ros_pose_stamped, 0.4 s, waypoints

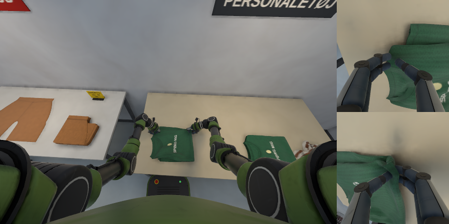R 517 -193 831, 2 33 -94, -4 -94 -33, 0, tips 0 -8 142, 12 9 145, -12 9 145. L 507 122 840, 0 0 -100, -10 -99 0, 7, tips 0 13 145, 12 -12 146, -12 -11 146. Base. Head 0 57. Camera 104 0 1809, 54 0 -84, 0 -100 0
right_pose: {position: {x: 0.5174, y: -0.1927, z: 0.8310}, orientation: {x: -0.985, y: 0.020, z: -0.006, w: 0.169}}
right_gripper: {position: 0.0000}
right_thumb: {thumb_x: 0.0000, thumb_y: -0.0079, thumb_z: 0.1419}
right_index: {index_x: 0.0115, index_y: 0.0093, index_z: 0.1449}
right_middle: {middle_x: -0.0115, middle_y: 0.0091, middle_z: 0.1449}
left_pose: {position: {x: 0.5066, y: 0.1216, z: 0.8400}, orientation: {x: 0.999, y: -0.052, z: -0.001, w: 0.000}}
left_gripper: {position: 0.0074}
left_thumb: {thumb_x: 0.0000, thumb_y: 0.0131, thumb_z: 0.1452}
left_index: {index_x: 0.0115, index_y: -0.0117, index_z: 0.1461}
left_middle: {middle_x: -0.0115, middle_y: -0.0112, middle_z: 0.1463}
base: {forward: 0.0000, left: 0.0000, turn_left: 0.000}
head: {pan: 0.001, tilt: 1.002}

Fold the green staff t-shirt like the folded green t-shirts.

right_pose: {position: {x: 0.5173, y: -0.1928, z: 0.8311}, orientation: {x: -0.985, y: 0.020, z: -0.006, w: 0.169}}
right_thumb: {thumb_x: 0.0000, thumb_y: 0.0143, thumb_z: 0.1294}
right_index: {index_x: 0.0115, index_y: -0.0091, index_z: 0.1356}
right_middle: {middle_x: -0.0115, middle_y: -0.0087, middle_z: 0.1358}
left_pose: {position: {x: 0.5067, y: 0.1201, z: 0.8202}, orientation: {x: 0.998, y: -0.056, z: -0.001, w: 0.000}}
left_gripper: {position: 0.0077}
left_thumb: {thumb_x: 0.0000, thumb_y: 0.0134, thumb_z: 0.1449}
left_index: {index_x: 0.0115, index_y: -0.0119, index_z: 0.1461}
left_middle: {middle_x: -0.0115, middle_y: -0.0117, middle_z: 0.1464}
head: {pan: -0.001, tilt: 1.003}
